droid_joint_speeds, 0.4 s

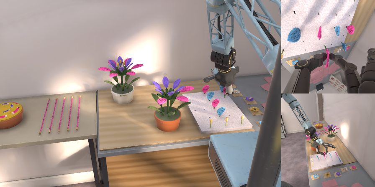R joints -27 47 -29 116 55 -3 -46, 758 -50 150, 43 -31 -85, 90 8 42, 4, tips 0 -15 176, 30 121 160, 0 11 178, -30 121 160. Torso joints 597. Camera -433 467 864, 86 -6 -51, -9 -100 -3

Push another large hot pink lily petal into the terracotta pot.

[0.39, -0.26, 0.25, -0.10, -0.24, 0.55, -0.36, 0.99, 0.000, 0.000, 0.000, 0.000, 0.000, 0.000, 0.000, 0.000, 0.000, 0.000, -0.002, 0.000, 0.001]
